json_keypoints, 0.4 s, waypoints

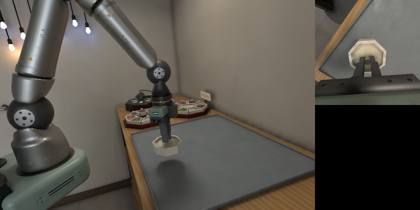R 295 -304 934, 0 0 -100, 99 11 0, 14. Camera -183 -610 1208, 80 54 -26, 53 -84 -12
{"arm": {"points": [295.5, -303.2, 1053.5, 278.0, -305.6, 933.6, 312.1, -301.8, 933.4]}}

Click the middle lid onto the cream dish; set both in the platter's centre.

{"arm": {"points": [399.6, -196.8, 1053.9, 389.4, -198.0, 933.9, 409.4, -195.8, 933.9]}}
